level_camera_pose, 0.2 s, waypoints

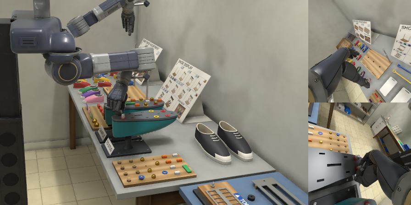R -118 600 1508, -2 100 -5, -27 -5 -96, 5, tips 17 32 107, 18 61 108, 6 44 74, -10 40 66, -21 39 59. L -116 325 2090, 0 100 0, -1 -1 -100, 96, tips 15 12 123, 21 -106 124, 4 -106 125, -13 -107 122, -28 -104 102. Base. Camera 753, 2 33 94, 100 -6 0
R470650627498600495473495404005t500500500i500500500m500500500r500500500l500500500 L471581773500600500499499400096t500500500i500500500m500500500r500500500l500500500 B500500500

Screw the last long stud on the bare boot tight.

R470650627498600495469494405000t501508495i501492495m500500498r500500499l501500499 L471581772500600499498499400096
